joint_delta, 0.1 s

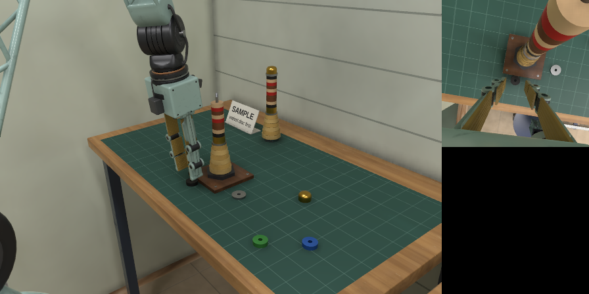R joints 58 26 128 -9 21 37, 332 -525 859, 0 -11 -99, -100 -4 0, 57. Torso joints 8. Camera -501 -74 1343, 75 -50 -42, -57 -82 -4

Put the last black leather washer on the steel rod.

R500502501501497499501
